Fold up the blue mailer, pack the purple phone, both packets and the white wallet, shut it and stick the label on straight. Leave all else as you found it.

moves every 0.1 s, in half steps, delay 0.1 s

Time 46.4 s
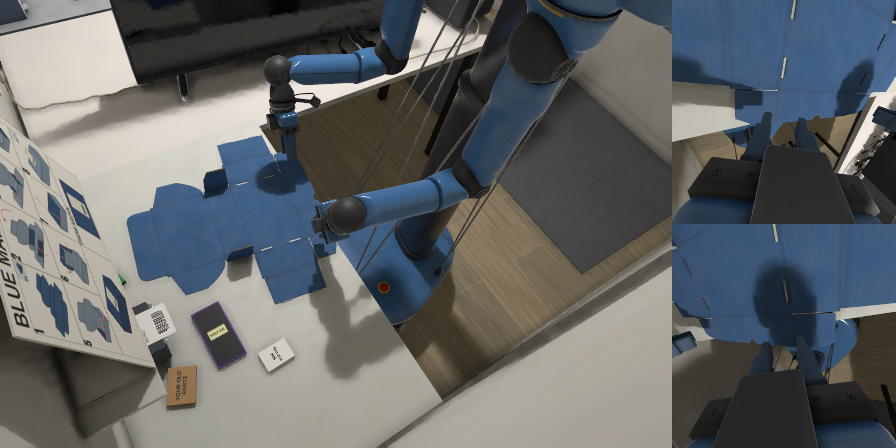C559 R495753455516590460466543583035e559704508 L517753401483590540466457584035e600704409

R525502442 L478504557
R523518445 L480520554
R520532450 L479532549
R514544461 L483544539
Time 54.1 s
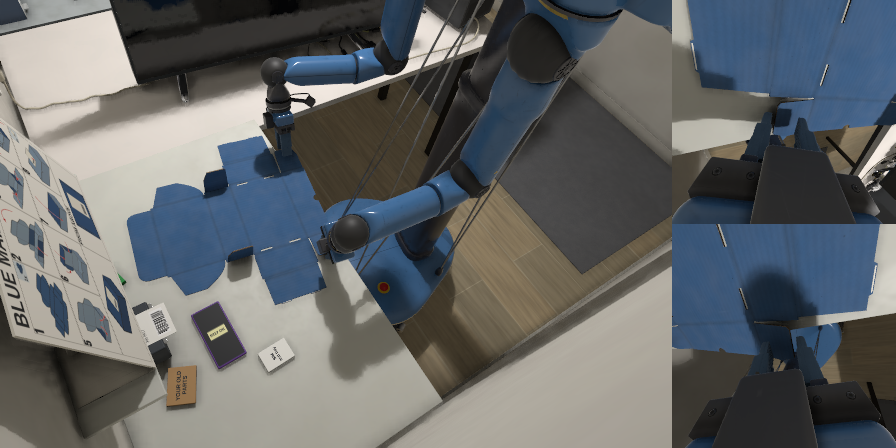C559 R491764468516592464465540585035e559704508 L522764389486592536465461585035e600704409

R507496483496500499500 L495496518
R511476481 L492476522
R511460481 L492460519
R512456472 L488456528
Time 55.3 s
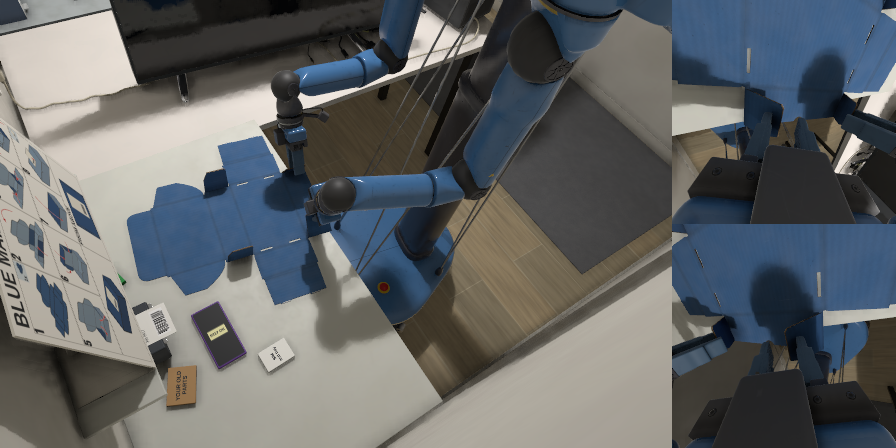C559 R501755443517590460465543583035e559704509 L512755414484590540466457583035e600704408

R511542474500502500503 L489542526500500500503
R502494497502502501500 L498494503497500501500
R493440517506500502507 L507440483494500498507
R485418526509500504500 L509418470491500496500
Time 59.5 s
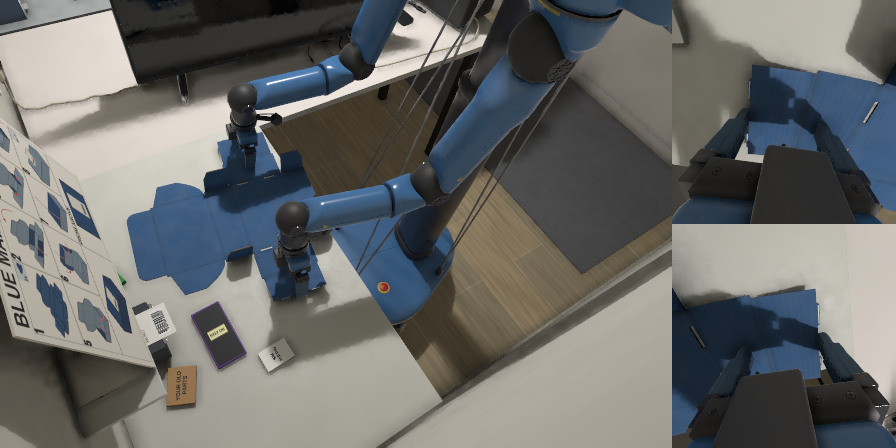C559 R462765468494599516463483591094e535701496 L502765369506599485463517591094e575701401

R508480478528500512500 L491480520474500489500
R509484477526498511500 L490484522474502489500
R508486478520498509492 L491486520478502492492
R498488499500500500500 L499486502500500500500
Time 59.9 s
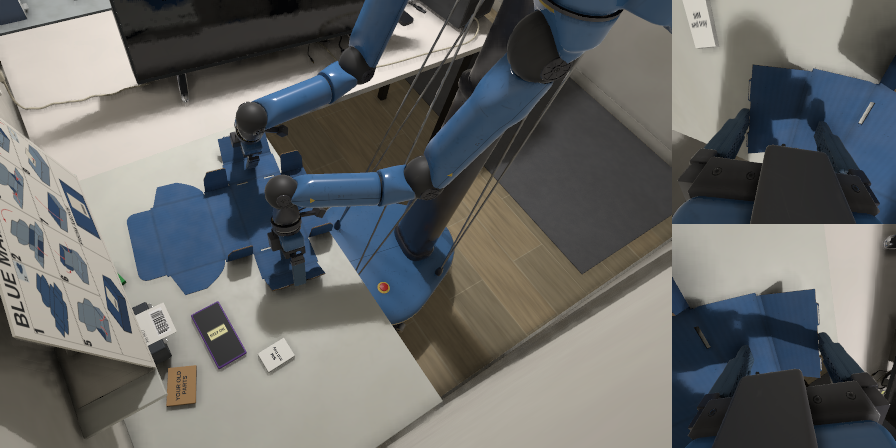C559 R463761464485591538466459584094e535701491 L501761372516591462465541584094e570700404

R489488524478500490474 L509488477523500509474
R483490542456500482500 L517490458542500517500
R483496549444500479475 L520496453555500523460
R485504543441500476500 L518506456560500526460
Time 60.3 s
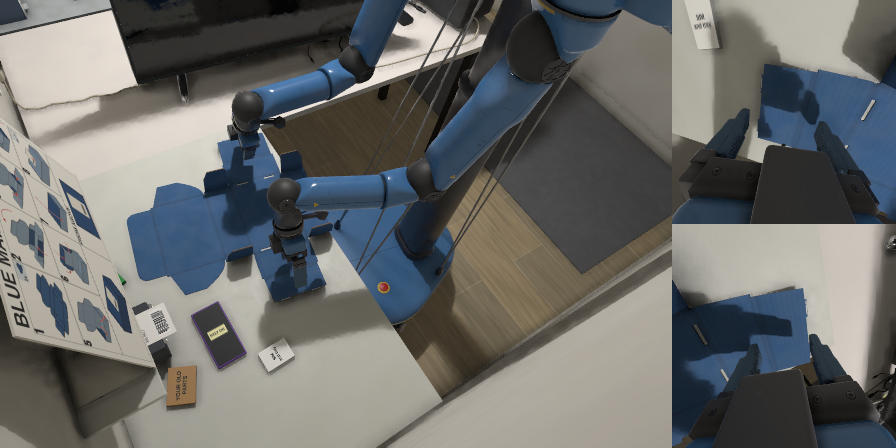C559 R461759468490596526464473589068e535701495 L502758368511596475464528589094e574701402

R486516534441500476481 L514516466558500525460
R486524524441500476500 L510524475557500522460
R490528518447500478500 L505528482553500522465
R496518509466500486500 L502518489533500515500
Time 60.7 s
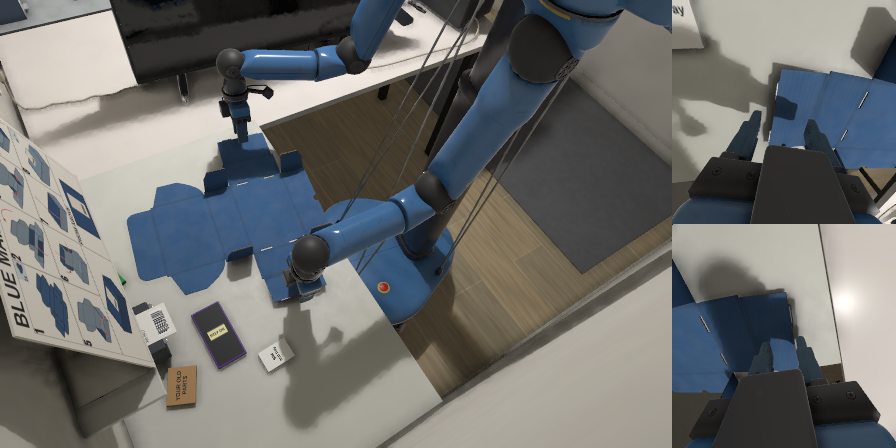C559 R458761476508598480463521590035e532701503 L505762360493598519463479591055e576701394

R501506503487500494500 L502506497513500506500
R502500501 L502500501504500501500
R502500501500500500500
hold
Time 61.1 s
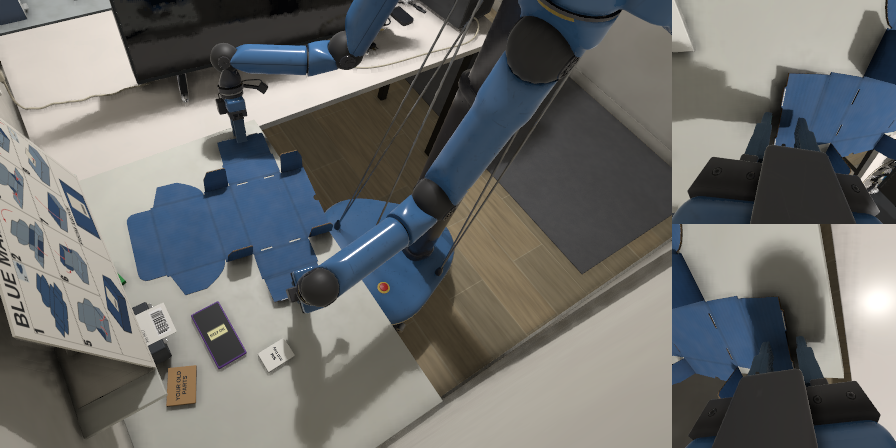C559 R457764477515593465465538586035e528700505 L506764359486593535465462586035e575700389

hold
hold
hold
hold
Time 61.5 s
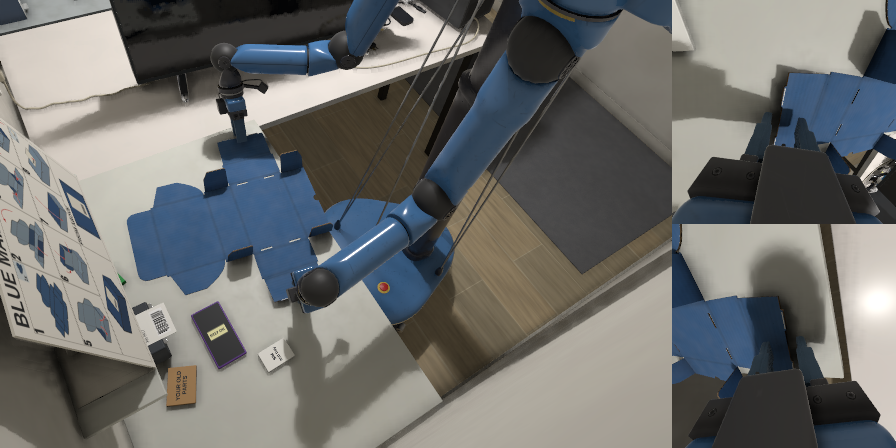C559 R457764478514593465465538586035e528700505 L506764359486593535465462586035e575700389

hold
hold
L502500501
R502498501
L502498501
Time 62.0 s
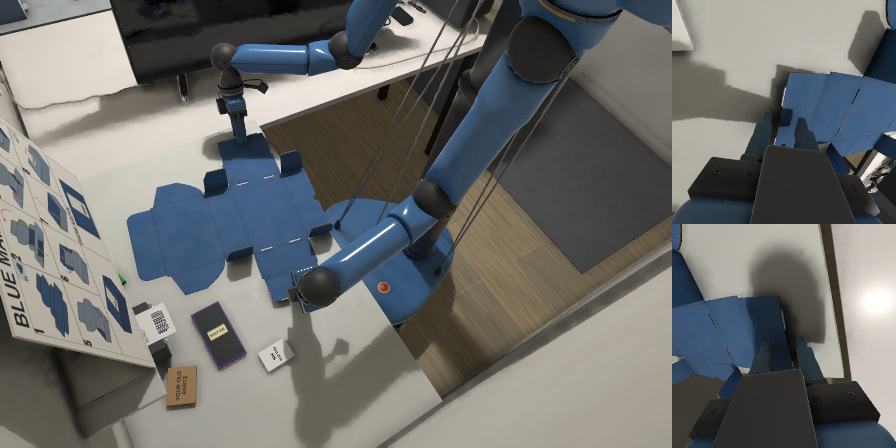C559 R458764478514593465465537586035e528700505 L506764359486593535465462586035e575700389

hold
hold
hold
R502506497492500497500 L499506504508500503500
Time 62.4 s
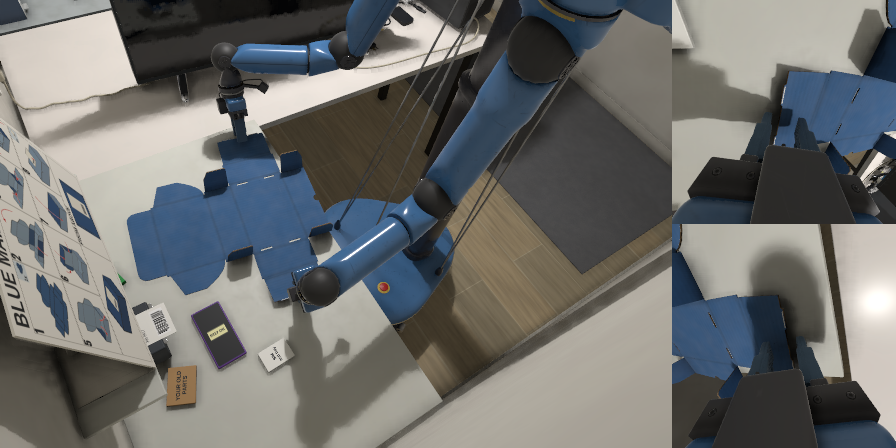C559 R458764478514593465465537586035e528700505 L506764359486593535465462586035e575700390

R505510493486500495500 L497510508513500506500
R505506486491500496500 L494506515
R508496481 L492496522
R508484481 L494486520
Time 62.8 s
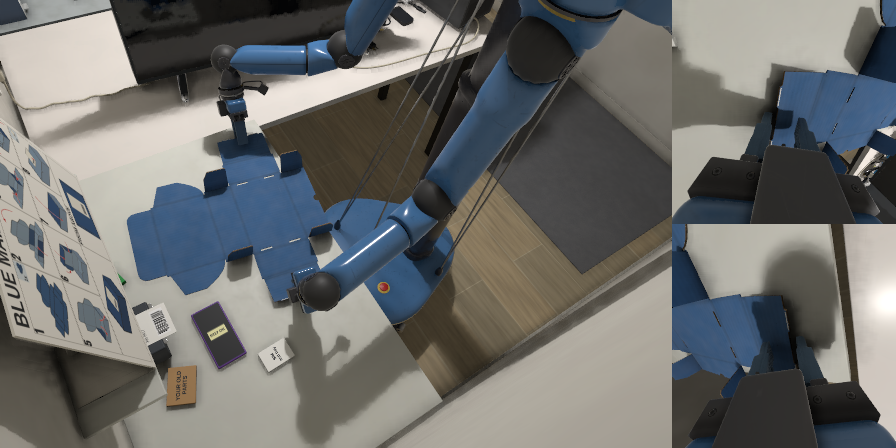C559 R459765475517590460466544583035e527700505 L505765362484590540466457583035e575700389

R507476486 L495474514502500501500
R507468486 L495468514
R507464486 L494464515
R508460481 L492460519
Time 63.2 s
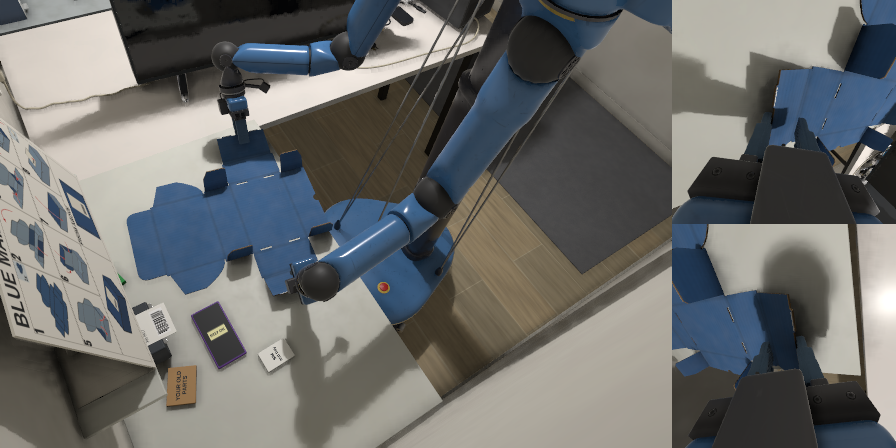C559 R460759472517590460466543583036e529701504 L504759365483590540466456583035e576700391

R509456477 L491456523
R513452470 L488452531
R515450464 L484450537
R518448456 L482448544
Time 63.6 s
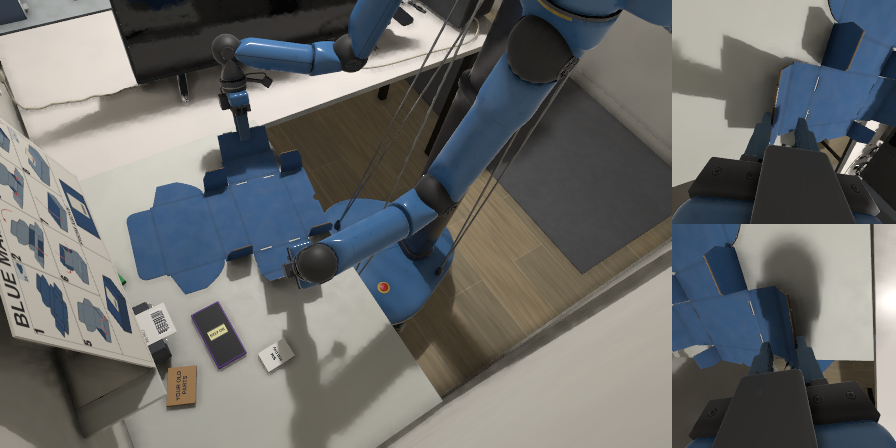C559 R462749467517590460466543583035e531701503 L502749370483590540466456583035e577701393

R520446450 L482446548
R523452445 L478452553
R525458442 L476460559
R526468438 L473468564
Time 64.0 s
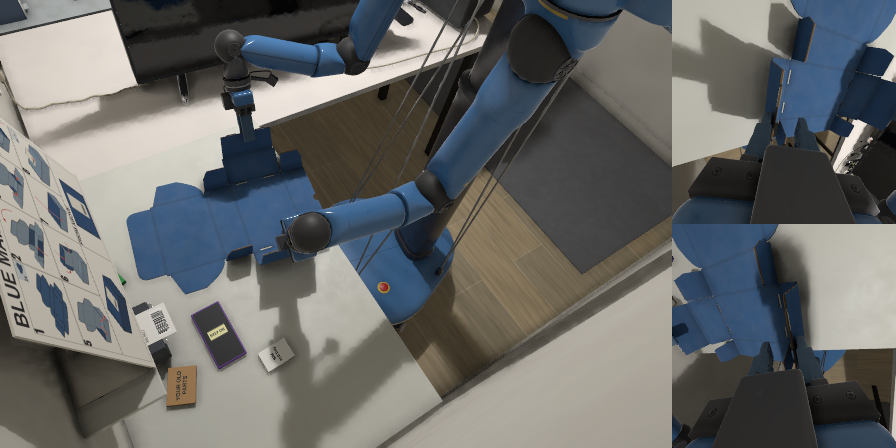C559 R467738456516590460466543584035e532701501 L497738381483590540466457583035e576701395

R527476433 L472476568
R528488432 L471488570
R529498430 L471498570
R529508430 L472508568
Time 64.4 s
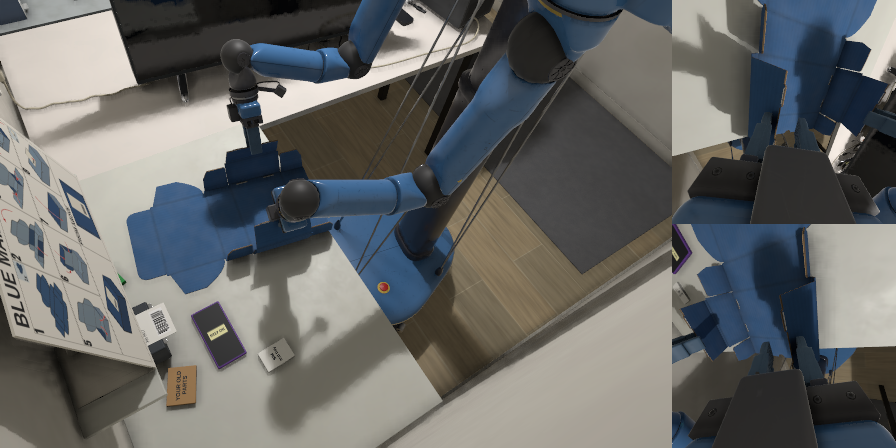C559 R473734441517590460466543584035e533701497 L491734396484590540466457583035e574701399

R526508438499500502504 L475508561500500500506
R510482471504496508500 L493480524488506504500
R498456503510488514503 L512450489475514507512
R499466504505470518500 L528460480473530515500
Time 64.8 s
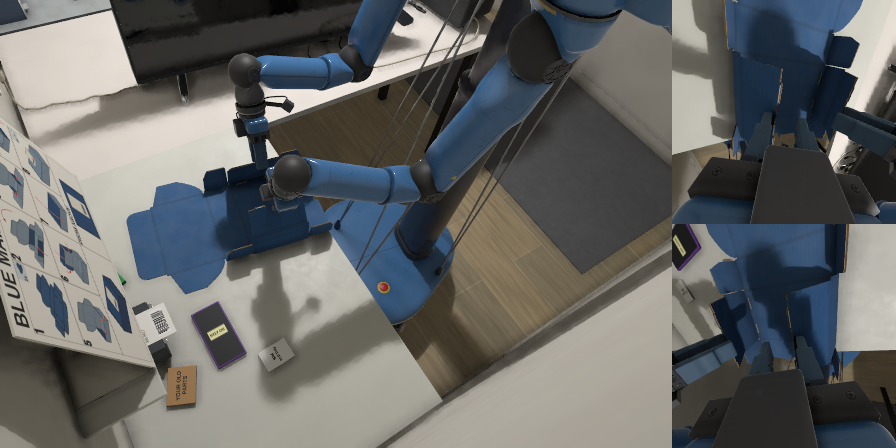C559 R476732431514592463462540584036e534701494 L488732405483592535470462587035e572701402

R506494492496456519497 L538484487472548520519
R508514481490446522500 L543502493473558518500
R510522475485442521497 L544508496473560515506
R511526474484442523500 L544510496472562512500
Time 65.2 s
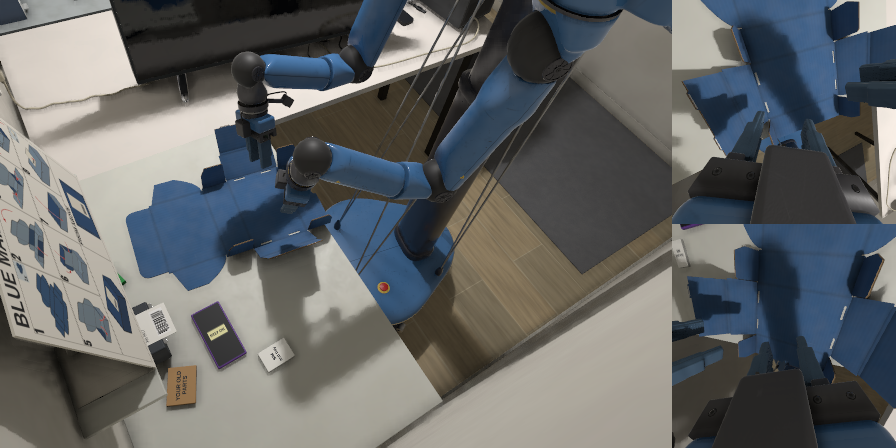C559 R478732429512592464430534563036e534701493 L496729403480596522508480598060e579703404

R511526474484440523500 L544508496474562509507
R511524474484440523500 L546508497474562506500
R511522474483442525496 L546510497475562505506
R513526475484442523500 L546512497476562503500
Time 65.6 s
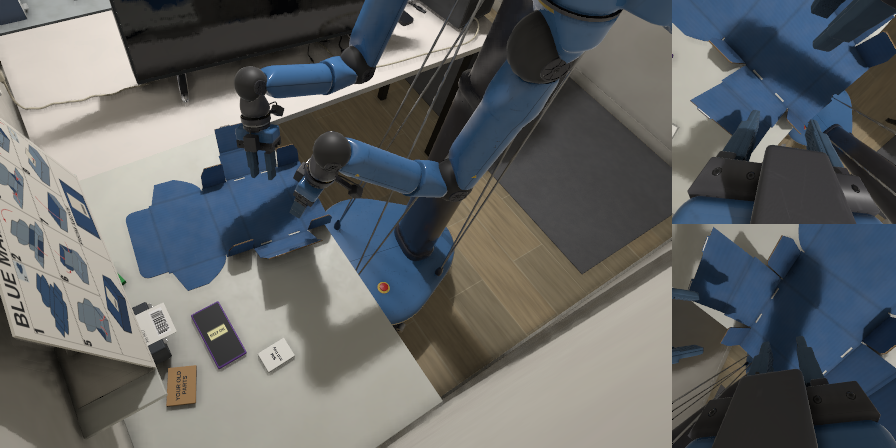C559 R480737423514590458405524521031e535701493 L506731402481598511554501584073e589704406

R514528473485444521500 L544512499479560502506
R512530469485450521500 L540518498482556502500
R514534466486454520500 L536528498483552503500
R517542461490462515500 L526548498488536504500
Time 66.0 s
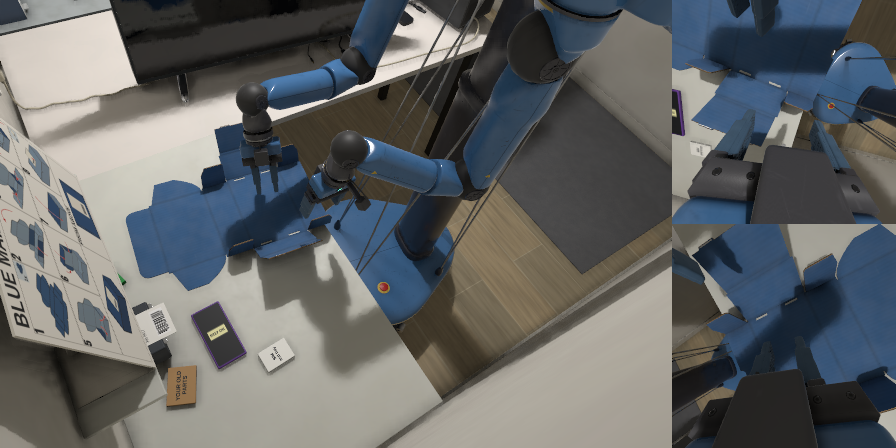C559 R483744416517587455403508479032e536701492 L515734401482598504584514552079e599704408

R519548458492472512500 L514564500493520503500
R520554453495486507500 L506544499497510501500
R518554452 L501514498
R513538467
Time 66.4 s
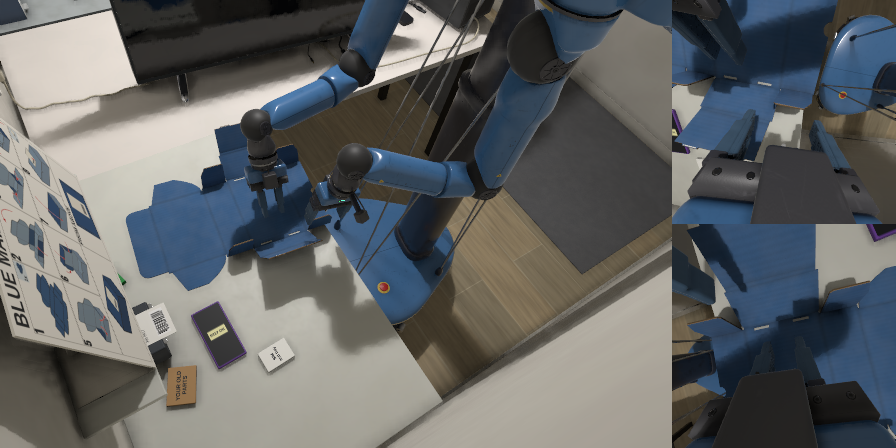C559 R487755406519587454408500462032e535700488 L518744401481598502591517538079e607704408

R507520486
R503506495
hold
hold
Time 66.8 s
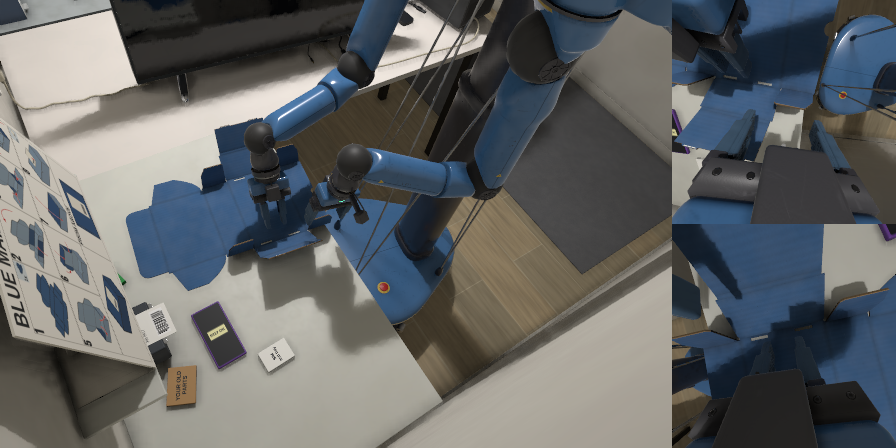C559 R488760403519587454407500462032e534699486 L518744401481598502591517538079e607704408

hold
R501522506500496500500 L498522511500498500500
R504544512500492500500 L496542524499496502500
R502542511500494500500 L498550528499494502500
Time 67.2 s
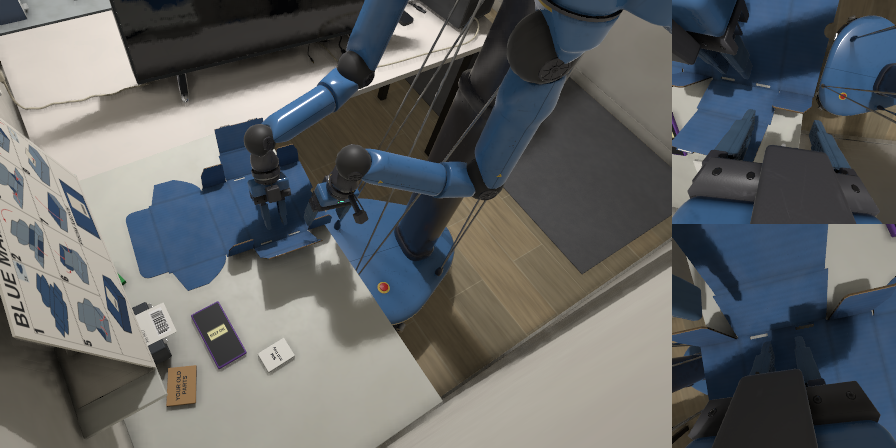C559 R489763404520587454408500460032e534699486 L518748403481598501590517539079e607704408

R499526504 L497548525500494500500
R500514500 L497538515
L493526503
L483510493
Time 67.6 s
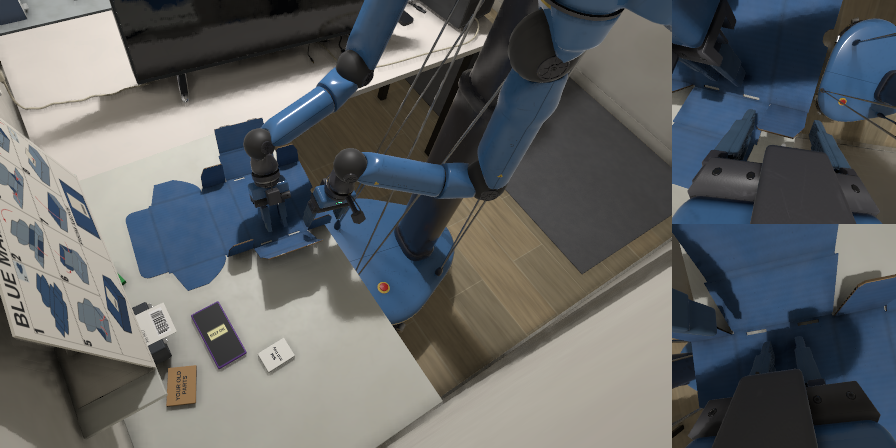C559 R489766405520586454409500459032e533699485 L517757407481598500589517542079e608704407

R502514501 L474492489
L472478488
L469472488
L465472488
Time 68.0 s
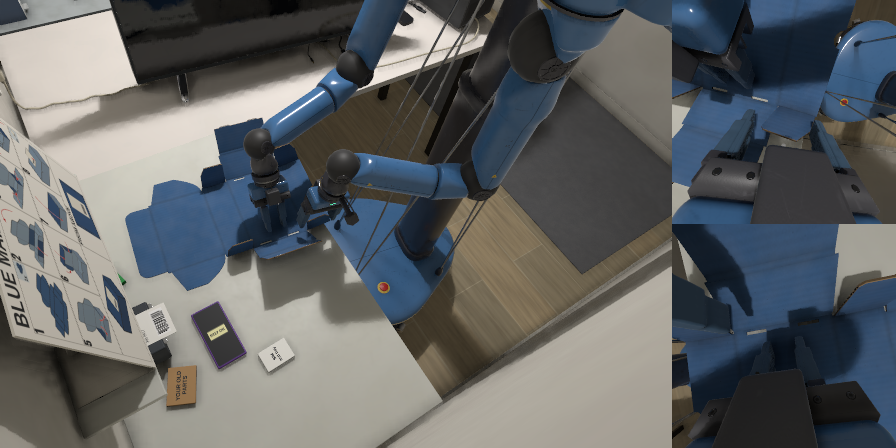C559 R488766405520586454409499459031e533699485 L513755405481598501589516542080e604704408

L460474484
L458478483
L456484482
L454490483
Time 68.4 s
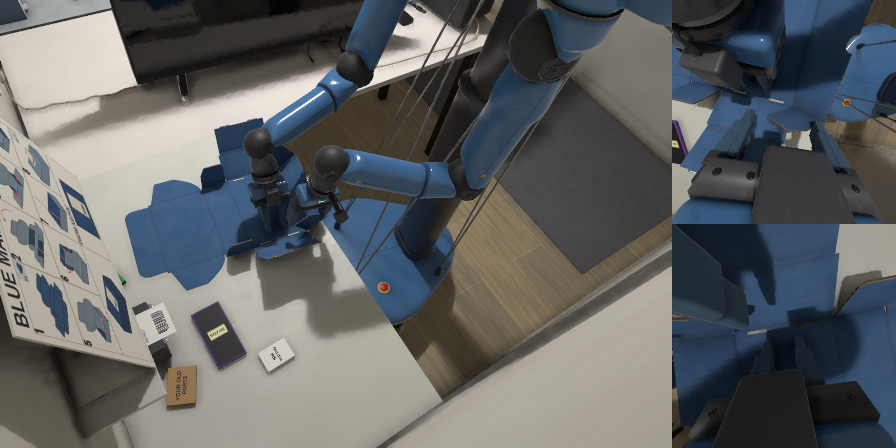C559 R488766405520586454409499459031e533699485 L506749403482598501589516542080e596704407

L452496482
L455504481
L458510481
L460516480
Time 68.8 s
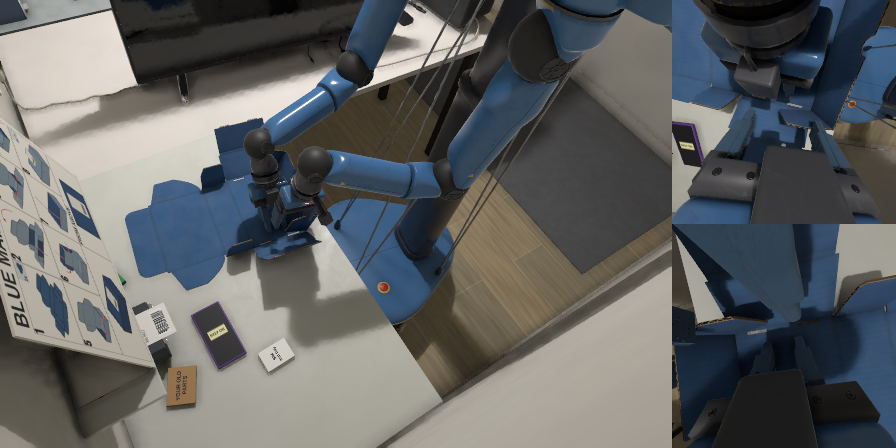C559 R488766405520586454409499459031e533699485 L497748400482598501589516542079e587704406

R502508504 L464518482
R499474512 L477516487
R495436521
R496416531502498501500
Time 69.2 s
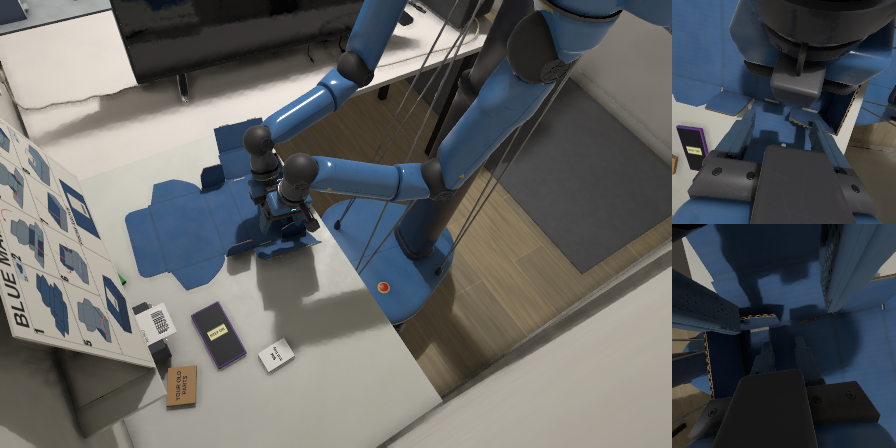C559 R488762406521587454409500459032e534699486 L491750396482598501589516542079e580703405

R503422541503500499503 L502506501
R516434550504500501500
R531450558506500502500
R549472548
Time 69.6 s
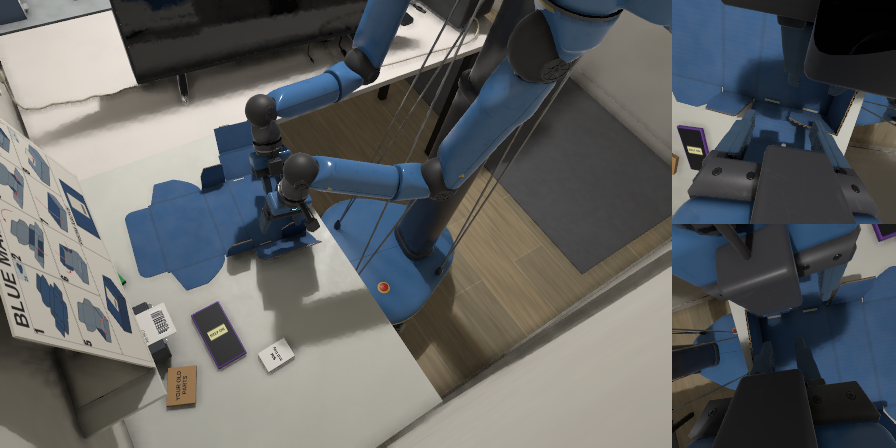C559 R490746416519588456409500459033e538702492 L491750397481598501589516542079e580703405

R559492534
R547500520
R523500509
R509500501
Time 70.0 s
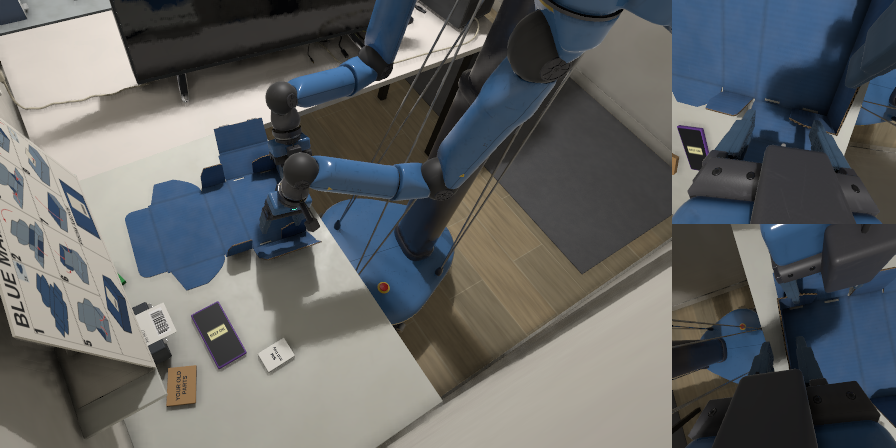C559 R500744423519588457409500459035e548704500 L491750397481598501589517542078e580703405

hold
hold
hold
hold
R504518491
